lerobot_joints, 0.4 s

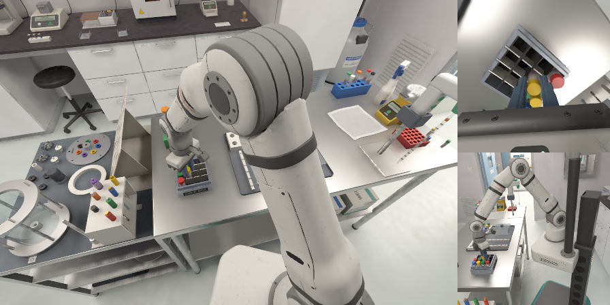R joints -52 30 110 0 40 -21, 367 399 89, 0 0 -100, -96 29 0, 21. Torso joints 554. Base. Head 13 51. Camera -2 167 700, 61 14 -78, 22 -97 0
{"j1.pos": -52.5, "j2.pos": 30.3, "j3.pos": 109.5, "j4.pos": -0.2, "j5.pos": 39.9, "j6.pos": -20.7, "grip.pos": 19, "t1.pos": 553.9, "forward.pos": 0.0, "left.pos": 0.0, "turn_left.pos": 0.0, "pan.pos": 13.0, "tilt.pos": 51.0}

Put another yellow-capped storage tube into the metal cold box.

{"j1.pos": -52.5, "j2.pos": 31.8, "j3.pos": 110.0, "j4.pos": -0.2, "j5.pos": 37.8, "j6.pos": -20.7, "grip.pos": 15, "t1.pos": 553.9, "forward.pos": 0.2, "left.pos": 0.0, "turn_left.pos": 0.0, "pan.pos": 13.0, "tilt.pos": 51.0}
